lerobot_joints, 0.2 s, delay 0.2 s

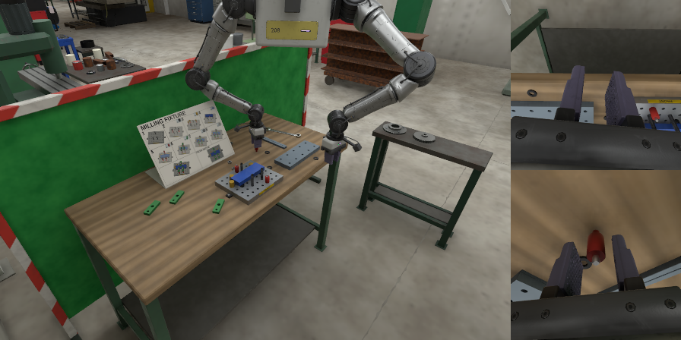R joints 0 37 -89 103 1 -66 -28, 48 -154 932, 0 0 -100, -89 -46 0, 36. L joints 56 42 -116 107 44 -57 -48, 320 209 1039, 0 0 -100, 73 -68 0, 27. Torso joints 727. Base. Camera 1450 66 1739, -81 -13 -57, -16 99 -1
{"right_j1.pos": 0.5, "right_j2.pos": 37.4, "right_j3.pos": -89.2, "right_j4.pos": 102.9, "right_j5.pos": 1.3, "right_j6.pos": -65.5, "right_j7.pos": -28.3, "right_grip.pos": 38, "left_j1.pos": 56.3, "left_j2.pos": 42.4, "left_j3.pos": -116.0, "left_j4.pos": 107.2, "left_j5.pos": 44.3, "left_j6.pos": -56.9, "left_j7.pos": -47.8, "left_grip.pos": 28, "t1.pos": 727.0, "forward.pos": 0.0, "left.pos": 0.0, "turn_left.pos": 0.0}

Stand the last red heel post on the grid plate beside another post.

{"right_j1.pos": 0.4, "right_j2.pos": 36.5, "right_j3.pos": -89.1, "right_j4.pos": 100.3, "right_j5.pos": 1.3, "right_j6.pos": -63.8, "right_j7.pos": -28.4, "right_grip.pos": 38, "left_j1.pos": 56.3, "left_j2.pos": 42.4, "left_j3.pos": -116.0, "left_j4.pos": 107.2, "left_j5.pos": 44.3, "left_j6.pos": -56.9, "left_j7.pos": -47.8, "left_grip.pos": 28, "t1.pos": 727.0, "forward.pos": 0.1, "left.pos": -0.1, "turn_left.pos": 0.0}
